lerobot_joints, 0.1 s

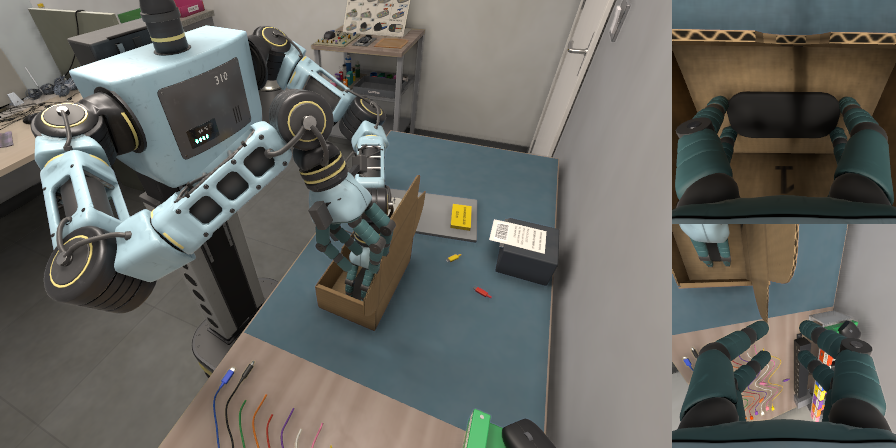R joints 73 31 -56 102 60 -104 51, 542 -115 1071, 38 4 -93, 92 10 38, 30, tips 19 -23 131, 19 23 131, -19 24 131, -19 -23 131. L joints 57 16 -75 81 58 -89 -22, 469 27 817, 0 0 -100, -10 99 0, 111, tips 19 63 132, 19 -64 131, -19 -62 131, -19 61 132. Torso joints 712. Base. Camera 727 -430 1467, -44 60 -67, 83 55 -6
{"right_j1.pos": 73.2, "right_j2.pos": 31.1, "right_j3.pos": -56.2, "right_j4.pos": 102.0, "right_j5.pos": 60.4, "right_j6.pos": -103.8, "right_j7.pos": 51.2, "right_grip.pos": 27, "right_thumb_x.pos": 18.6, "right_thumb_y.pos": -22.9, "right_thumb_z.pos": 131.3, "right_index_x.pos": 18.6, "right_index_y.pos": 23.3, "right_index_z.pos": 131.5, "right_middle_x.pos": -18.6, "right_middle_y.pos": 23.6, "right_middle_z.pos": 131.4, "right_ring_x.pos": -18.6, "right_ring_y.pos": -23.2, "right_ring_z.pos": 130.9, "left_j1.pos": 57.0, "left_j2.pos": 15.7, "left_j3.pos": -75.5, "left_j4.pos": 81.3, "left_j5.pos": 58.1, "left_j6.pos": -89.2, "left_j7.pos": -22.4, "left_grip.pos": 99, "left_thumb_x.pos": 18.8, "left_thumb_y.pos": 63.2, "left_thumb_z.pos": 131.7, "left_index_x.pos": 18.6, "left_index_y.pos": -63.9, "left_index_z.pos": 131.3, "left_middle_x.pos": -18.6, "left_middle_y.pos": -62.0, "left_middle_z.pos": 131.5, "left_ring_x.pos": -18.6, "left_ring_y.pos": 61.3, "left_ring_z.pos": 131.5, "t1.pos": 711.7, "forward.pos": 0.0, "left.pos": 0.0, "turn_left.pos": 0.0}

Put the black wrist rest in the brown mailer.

{"right_j1.pos": 73.2, "right_j2.pos": 31.1, "right_j3.pos": -56.2, "right_j4.pos": 101.9, "right_j5.pos": 60.4, "right_j6.pos": -103.8, "right_j7.pos": 51.2, "right_grip.pos": 27, "right_thumb_x.pos": 18.6, "right_thumb_y.pos": -22.9, "right_thumb_z.pos": 131.6, "right_index_x.pos": 18.6, "right_index_y.pos": 23.0, "right_index_z.pos": 131.4, "right_middle_x.pos": -18.6, "right_middle_y.pos": 23.2, "right_middle_z.pos": 131.3, "right_ring_x.pos": -18.6, "right_ring_y.pos": -23.5, "right_ring_z.pos": 131.0, "left_j1.pos": 56.9, "left_j2.pos": 15.7, "left_j3.pos": -75.5, "left_j4.pos": 81.2, "left_j5.pos": 57.9, "left_j6.pos": -89.0, "left_j7.pos": -22.5, "left_grip.pos": 98, "left_thumb_x.pos": 18.8, "left_thumb_y.pos": 63.9, "left_thumb_z.pos": 131.6, "left_index_x.pos": 18.6, "left_index_y.pos": -65.0, "left_index_z.pos": 131.7, "left_middle_x.pos": -18.6, "left_middle_y.pos": -62.6, "left_middle_z.pos": 131.4, "left_ring_x.pos": -18.6, "left_ring_y.pos": 62.5, "left_ring_z.pos": 132.0, "t1.pos": 711.7, "forward.pos": -0.2, "left.pos": -0.2, "turn_left.pos": 0.0}
